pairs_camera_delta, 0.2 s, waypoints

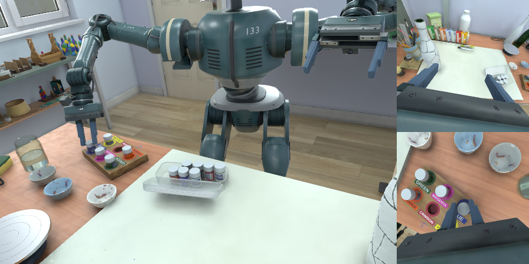R -358 31 956, 13 99 7, -99 13 1, 27. L 278 -127 582, -44 84 -31, -78 -19 59, 110. Base. Camera 501, -11 -87 -48

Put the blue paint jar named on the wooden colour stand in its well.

R: position x=+1 y=+4 z=+2 grip=+11 | L: position x=+0 y=+0 z=+0 | base forward=+0 left=+0 turn_left=+0.0
